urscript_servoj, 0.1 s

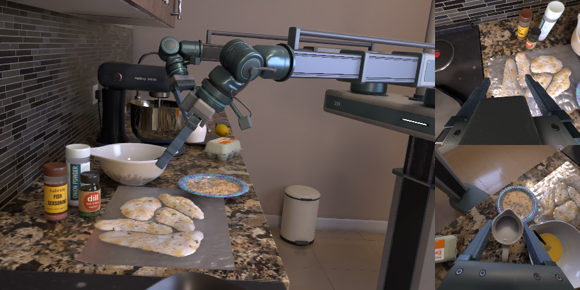R joints 9 156 193 29 -109 60, 731 -173 197, -25 50 -83, 90 44 -1, 63. L joints 12 201 201 23 -64 -44, 954 284 196, 50 -25 -83, -44 -90 0, 80. Torso joints 816. Camera 1193 1077 419, -39 -89 -23, -92 38 7
servoj([0.1637, 0.156, 0.193, 0.4980, -1.9063, 1.0401]) # right
rq_move(55) # right
servoj([0.2171, 0.201, 0.201, 0.3990, -1.1191, -0.7630]) # left
rq_move(0) # left
set_torso([0.816])

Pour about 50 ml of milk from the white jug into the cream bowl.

servoj([0.1588, 0.170, 0.206, 0.5333, -1.8359, 1.1618]) # right
rq_move(87) # right
